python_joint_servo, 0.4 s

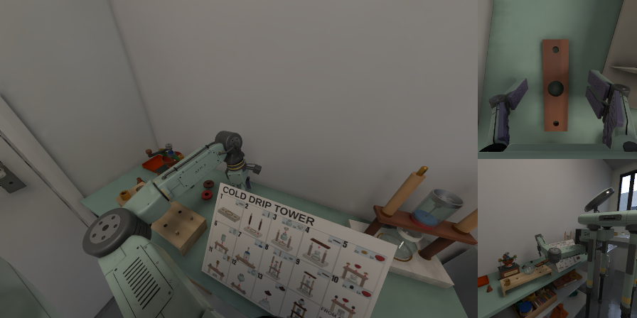R joints -85 87 76 105 -104 -95 -124, 646 206 859, 6 -27 -96, -98 -22 0, 90. Torso joints 602. Base. Camera 235 39 1349, 73 36 -58, 44 -90 0
arm.servo_j([-1.488, 1.516, 1.335, 1.834, -1.816, -1.659, -2.170])
arm.gripper.move(0.090)
torso.move(0.602)
base.move(0.000, 0.000, 0.000)

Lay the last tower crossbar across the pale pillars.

arm.servo_j([-1.509, 1.497, 1.368, 1.805, -1.777, -1.649, -2.121])
torso.move(0.600)
